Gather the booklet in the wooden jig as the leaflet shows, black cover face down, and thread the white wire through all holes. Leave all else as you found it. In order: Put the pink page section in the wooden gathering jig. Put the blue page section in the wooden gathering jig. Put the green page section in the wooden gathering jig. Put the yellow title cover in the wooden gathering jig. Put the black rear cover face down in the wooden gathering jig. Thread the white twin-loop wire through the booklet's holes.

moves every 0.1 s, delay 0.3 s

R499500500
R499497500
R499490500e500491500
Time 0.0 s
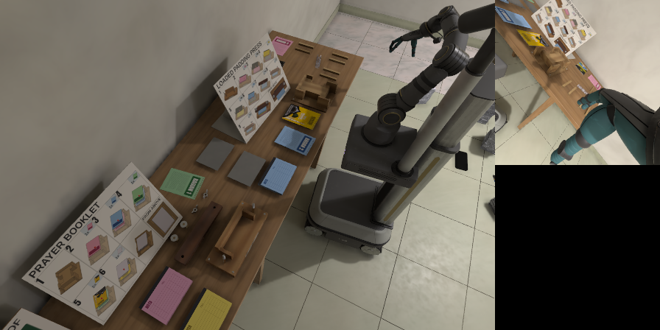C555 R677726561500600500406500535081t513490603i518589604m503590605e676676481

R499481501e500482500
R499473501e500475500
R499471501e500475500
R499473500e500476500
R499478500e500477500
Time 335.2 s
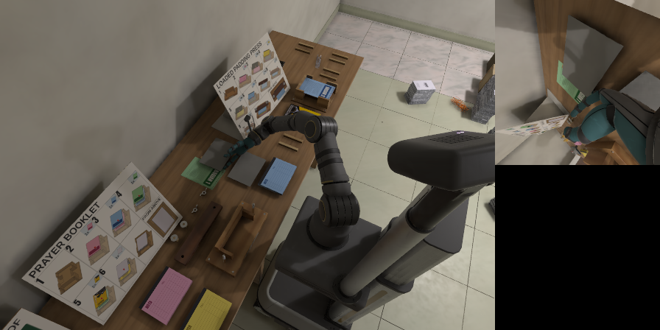C555 R480751436435462434462591485057t513523604i518555606m505629585e559697420

R496500492m497502497
R508501514m498502497
R500502504m496501498e503507503
R491500484e502495499
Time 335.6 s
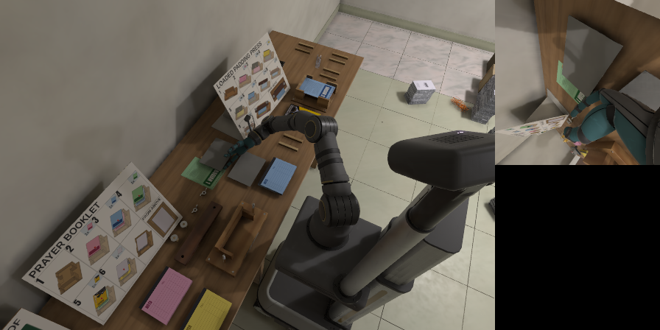C555 R480751436435462434462591485057t513523604i518555606m504629585e559697420

R496499492m501504495
R508501514m502503496
R500502504m500502498
R491501484m501502499
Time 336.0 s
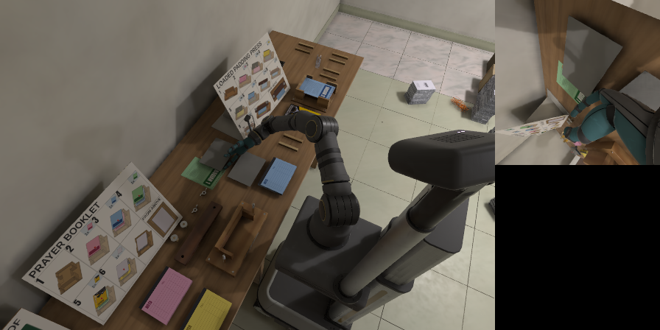C555 R480751436435462434462591485057t513523604i518555606m503629585e560697420

R496500492m501501500
R508501515m498501499
R501502505m493500500
R491500484m493503495
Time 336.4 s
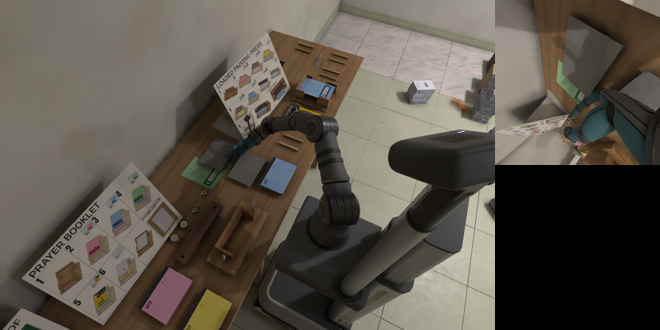C555 R480751435435462434462591485057t513523604i518555606m507630585e560697420

R496499492m494505492
R508500514m496506492
R501502504m495505492
R491501484m501505492
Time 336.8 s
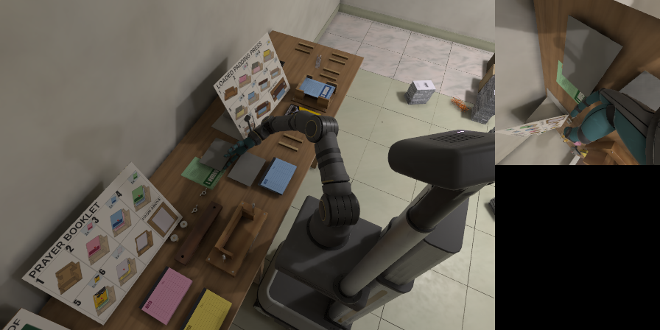C555 R480751435435462434462591485056t513523604i518555606m503629586e560697420

R496501493m505506492
R508502515m507506492
R500503505m506505492
R491502484m506505492
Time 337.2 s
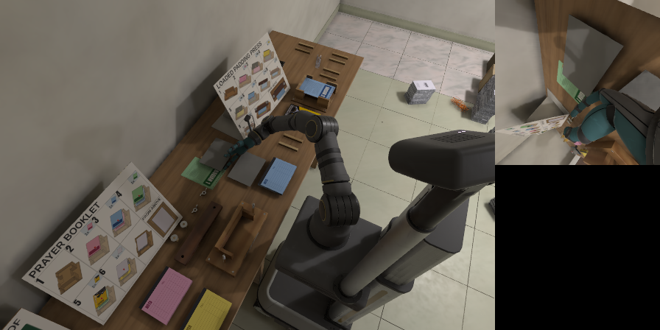C555 R480751435435462434462591485057t513523604i518555606m502630585e560697420

R496501492m502505492
R508501516m494506492
R502502507m485505492
R492501485m485505492
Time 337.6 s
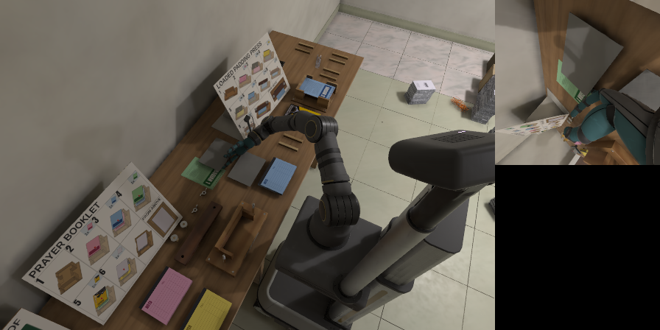C555 R480751435435462434462591485057t513523604i518555606m512630584e559697420

R497501492m485504492
R508502515m487504491
R501503504m487504491
R492502484m498505492
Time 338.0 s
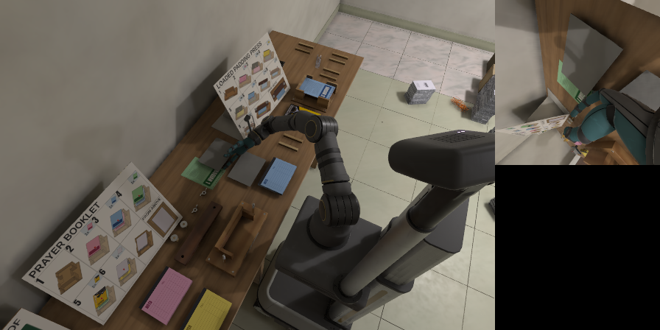C555 R480751436435462434461591485057t513523604i518555606m503630584e559697420

R497501492m510506493
R508502514m515506492
R499503504m515506492
R490502484m515505492
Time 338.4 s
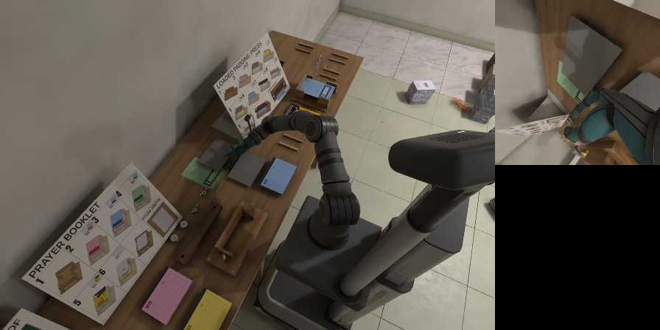C555 R481751436435462434462591485056t513523604i518555606m494629585e559697420

R496501493m512504492
R509501517m502505492
R502502508m487506492
R491501485m485503496
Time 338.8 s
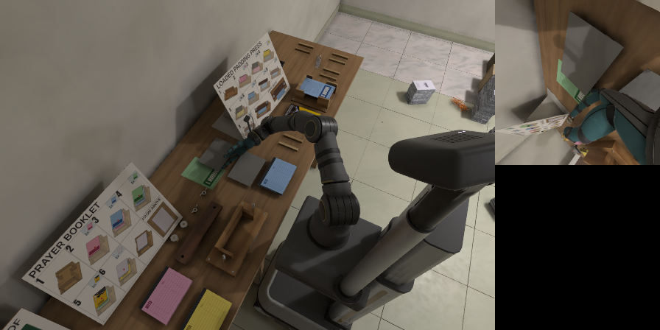C555 R480751435435462434462591484057t513523604i518555606m515630583e559697420

R496501492m485502497
R511501519m485501498
R514502525m485499502
Rm489496504
